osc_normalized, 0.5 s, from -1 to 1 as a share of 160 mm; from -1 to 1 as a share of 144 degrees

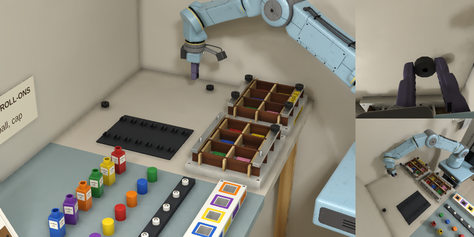R 721 -149 65, 0 0 -100, 30 -95 0, 25. Camera -123 1366 855, 45 -75 -48, -86 -52 1

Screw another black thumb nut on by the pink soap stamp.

[-0.549, 0.456, 0.098, 0.000, 0.000, 0.285, 1.00]
